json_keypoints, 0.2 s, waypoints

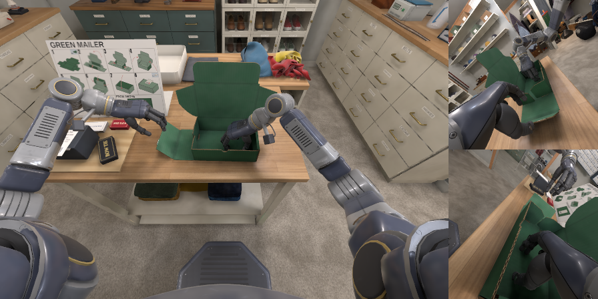R 490 -45 17, 1 0 -100, 10 99 0, 47, tips 15 16 124, 24 77 126, 6 77 125, -10 40 66, -21 39 59. L 500 241 110, 5 -35 -94, -18 92 -35, 44, tips 15 -18 125, 24 -79 126, 6 -76 126, -10 -40 66, -21 -39 60. Base. Head 0 54. Camera 102 1 543, 59 0 -81, 0 -100 0
{"right": {"points": [489.6, -45.2, 137.4, 486.8, -78.0, 17.3, 493.6, -11.7, 17.5], "thumb": [15.2, 15.7, 124.5], "index": [23.7, 77.4, 125.6], "middle": [6.2, 77.4, 125.4], "ring": [-10.1, 40.5, 66.0], "little": [-21.5, 39.2, 59.1]}, "left": {"points": [494.8, 282.8, 222.1, 494.4, 271.0, 98.5, 506.0, 211.7, 120.9], "thumb": [15.3, -17.8, 124.6], "index": [23.6, -78.6, 125.6], "middle": [5.9, -75.8, 125.6], "ring": [-9.7, -40.1, 66.5], "little": [-21.2, -38.8, 60.0]}, "base": [0.0, 0.0, 0.000], "head": [0.001, 0.944]}

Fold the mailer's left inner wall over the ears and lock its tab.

{"right": {"points": [490.0, -45.7, 119.5, 487.7, -71.2, -0.6, 492.7, -19.6, -0.4], "thumb": [13.2, 22.1, 124.4], "index": [23.8, 77.3, 125.3], "middle": [6.2, 79.1, 125.8], "ring": [-10.2, 40.2, 65.3], "little": [-21.2, 39.2, 59.2]}, "left": {"points": [497.7, 286.7, 204.1, 497.7, 272.5, 81.3, 508.3, 218.2, 101.7], "thumb": [15.2, -20.3, 124.6], "index": [23.6, -74.5, 125.6], "middle": [5.9, -73.9, 125.7], "ring": [-10.0, -40.3, 67.1], "little": [-20.6, -38.8, 60.6]}, "head": [-0.001, 0.943]}
